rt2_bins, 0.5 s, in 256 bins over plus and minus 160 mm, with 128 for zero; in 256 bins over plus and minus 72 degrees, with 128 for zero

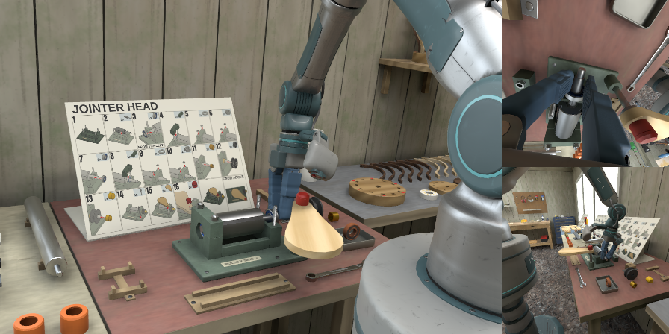R 562 -99 871, -16 16 -97, -99 4 17, 21. Base. Camera -233 518 1283, 80 -52 -30, -53 -85 8

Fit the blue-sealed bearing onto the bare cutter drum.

0 128 142 128 128 128 128 195 128 128 128
